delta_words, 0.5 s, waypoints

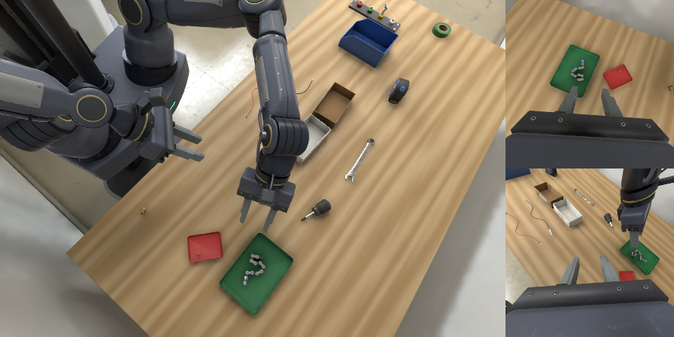R -98 564 270, 72 69 0, 20 -21 -96, 40. L 37 631 120, -20 82 -54, -94 0 35, 45. Camera 772, 5 93 37, 100 -5 0

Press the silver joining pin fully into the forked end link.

done
